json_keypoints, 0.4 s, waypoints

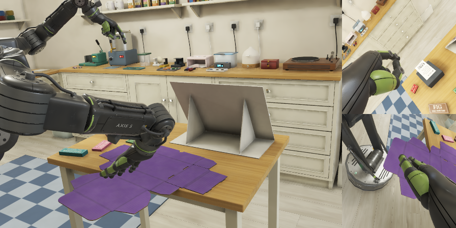R 201 -445 908, -19 -9 -98, 2 100 -10, 31, tips 55 104 74, 27 145 95, 5 154 102, -18 145 97, -40 122 87. L 578 183 1233, 0 0 -100, -100 -1 0, 0, tips 33 -78 94, 29 -110 121, 5 -40 64, -10 -38 59, -22 -38 54. Base. Camera -178 -1097 1335, 61 74 -29, 75 -66 -8
{"right": {"points": [223.2, -433.8, 1025.0, 200.4, -469.9, 910.0, 201.4, -419.6, 905.2], "thumb": [55.0, 103.7, 74.2], "index": [26.8, 145.1, 95.3], "middle": [4.6, 153.5, 101.7], "ring": [-17.7, 144.9, 97.4], "little": [-39.6, 121.6, 87.1]}, "left": {"points": [577.4, 182.5, 1352.6, 567.8, 182.7, 1232.6, 587.8, 182.9, 1232.6], "thumb": [33.0, -78.2, 94.4], "index": [28.9, -110.2, 121.5], "middle": [5.5, -40.4, 64.2], "ring": [-9.7, -37.5, 58.6], "little": [-22.1, -37.6, 54.5]}, "base": [0.0, 0.0, 0.000]}

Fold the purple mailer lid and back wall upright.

{"right": {"points": [197.2, -446.8, 1023.4, 171.4, -473.0, 906.5, 170.1, -423.8, 906.1], "thumb": [55.0, 103.8, 74.1], "index": [26.8, 145.3, 95.3], "middle": [4.5, 153.5, 101.7], "little": [-39.8, 123.0, 84.7]}, "left": {"points": [577.4, 183.2, 1352.9, 568.0, 183.4, 1232.9, 588.0, 183.5, 1233.0], "thumb": [32.6, -77.8, 94.4], "index": [28.8, -110.1, 121.5], "middle": [5.4, -40.4, 64.1], "ring": [-9.8, -37.6, 58.5], "little": [-21.8, -36.9, 54.3]}, "base": [-0.2, 0.2, 0.000]}
